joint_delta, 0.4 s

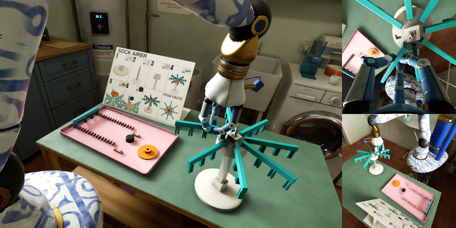R joints -10 20 -34 94 17 71 112, 492 -112 233, 1 9 -100, -78 -62 -6, 4, tips 0 -16 146, 7 4 144, -4 4 146. Torso joints 520. Camera 128 -316 514, 61 60 -53, 73 -68 8

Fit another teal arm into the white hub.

R505494506537508456468508t500520489i479487484m520485483
